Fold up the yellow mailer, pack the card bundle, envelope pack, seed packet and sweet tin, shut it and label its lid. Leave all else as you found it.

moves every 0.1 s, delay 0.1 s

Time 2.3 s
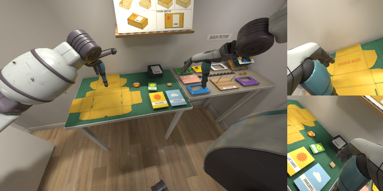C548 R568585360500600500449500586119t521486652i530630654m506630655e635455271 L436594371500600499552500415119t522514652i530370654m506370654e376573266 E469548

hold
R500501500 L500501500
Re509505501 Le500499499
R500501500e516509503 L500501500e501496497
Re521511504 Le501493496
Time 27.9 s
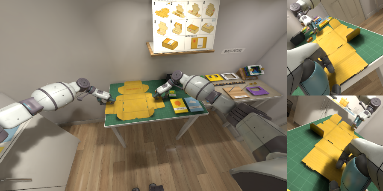C549 R538671392490599498403490478022t524527636i525584635m508554593e621606307 L424671376510599501401510495020t525471634i525416635m508446593e358585279 E491549

R491488499501500498500t499513494 L509489502500500502500t499490496
R487482498501499496500t499514494 L512483502500500505500
R484482498501499493500t498515494 L516482502499501507500t498489496
R481486498502499492500e495489512 L519486502499501509500t498489496
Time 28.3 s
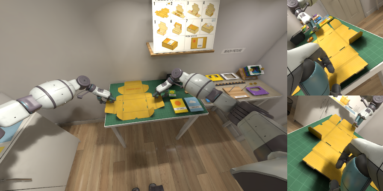C548 R536665392495600499403495478020t524529633i525584635m508554593e622604309 L425666377505600501400505495019t525470633i525416635m508446593e357582280 E491549

R479490498502499491500 L520490503499501509500t498489496
R478493498501500491500t499511498 L521493503499500509500
R478497498501500492500 L521496503499500508500t499491497e508489516
R479499498501499494500t499505502 L520498504499501507500t500494499e509490516
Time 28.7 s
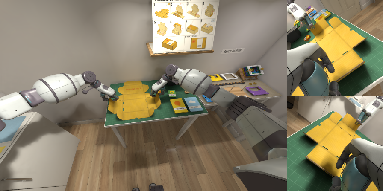C548 R530660391508600502403508479011t523537629i525584635m508554593e620600314 L432661378492600500400492495012t522463629i525416635m508446593e359577286 E491549

R479501498501499495500 L519498504500501505500t501498501e509493514
R480502498500500496500t500498505 L519498503500500504500t501501503
R481503498t500495505 L519499503t501503504
R485504498t500493505 L515501503t501504504
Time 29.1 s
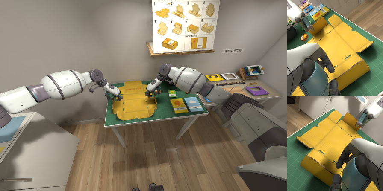C548 R521658389515599503404515478008t524541630i525584635m508554593e614599318 L441660379484599499401484495010t523462631i525416635m508446593e364574293 E491549

Rt500492504 L508501502t501504503
R499504500500500500500t500492504 Lt501503502
Rt500492504 Lt501502501
Rt500492504 Lt500502500
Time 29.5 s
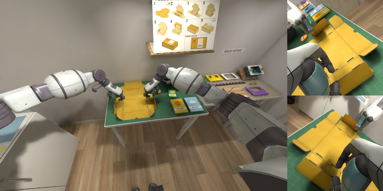C548 R519658389515599504404515478012t524537632i525584635m508554593e613600319 L442660379484599499401484495015t524466634i525416635m508446593e365574293 E491549

Rt500492504
R502505501
R507505501499500501500 L495500501500500499500t500500499
R517505503499500503500t499494503 L485500499500500497500
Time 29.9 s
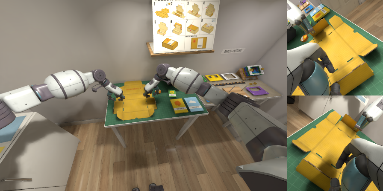C548 R519658389515599504404515478016t524533633i525584635m508554593e613600319 L442660379485599499401485495017t524468634i525416635m508446593e365574293 E491549

R525507504498500505500 L477501498500500495500
R529511504498500507500 L474505497500500493500
R526512504497500509500t499498502 L475505498500500492500e488506483
R522510504497500508500t499501501 L478504498500500493500t500499500e490504485
